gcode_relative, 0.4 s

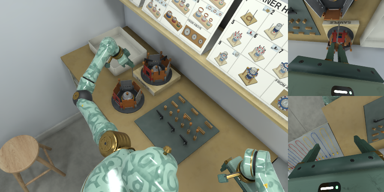R 402 -88 323, 0 0 -100, 0 100 0, 110. L 350 696 239, 54 -5 -84, 8 100 -1, 13. Base. Camera 21 -150 1169, 25 53 -81, 90 -45 -1

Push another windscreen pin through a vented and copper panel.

T2 G91 G1 X-0.5 Y2.8 Z-12.4 A0.0 B0.0 C0.0 S0.4
